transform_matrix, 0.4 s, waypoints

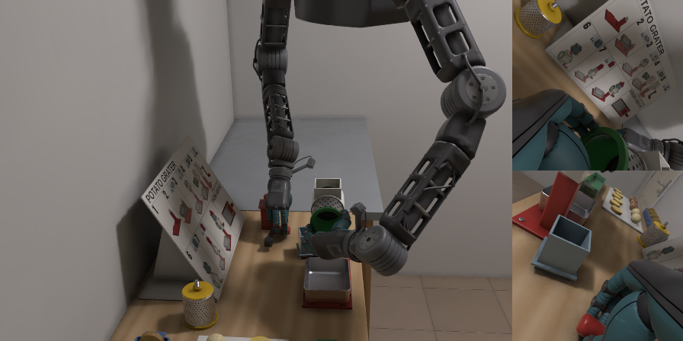R 196 -4 26, 0 3 -100, 67 74 3, 17, tips 16 31 124, 24 64 125, 7 63 125, -10 40 61. L 237 278 181, -56 -83 -1, -72 48 50, 70, tips 14 -8 124, 21 -92 126, 3 -94 126, -12 -88 122. Base. Camera 856 1195 749, -41 -83 -37, -89 45 -5
right matrix: -0.743 0.669 0.001 0.196 0.669 0.743 0.033 -0.004 0.021 0.025 -0.999 0.026; gripper: 0.017; thumb: 0.016 0.031 0.124; index: 0.024 0.064 0.125; middle: 0.007 0.063 0.125; ring: -0.010 0.040 0.061
left matrix: 0.412 -0.721 -0.558 0.237 -0.282 0.481 -0.830 0.278 0.867 0.499 -0.005 0.181; gripper: 0.070; thumb: 0.014 -0.008 0.124; index: 0.021 -0.092 0.126; middle: 0.003 -0.094 0.126; ring: -0.012 -0.088 0.122
base: 0.000 0.000 0.000

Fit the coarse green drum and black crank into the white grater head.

right matrix: -0.890 0.451 0.067 0.187 0.451 0.892 -0.022 0.008 -0.070 0.011 -0.998 0.095; gripper: 0.002; thumb: 0.019 0.065 0.109; index: 0.022 0.047 0.119; middle: 0.005 0.045 0.116; ring: -0.010 0.041 0.057
left matrix: 0.412 -0.721 -0.557 0.215 -0.281 0.481 -0.830 0.245 0.867 0.499 -0.004 0.181; gripper: 0.055; thumb: 0.016 -0.044 0.117; index: 0.020 -0.072 0.125; middle: 0.004 -0.082 0.125; ring: -0.011 -0.082 0.122
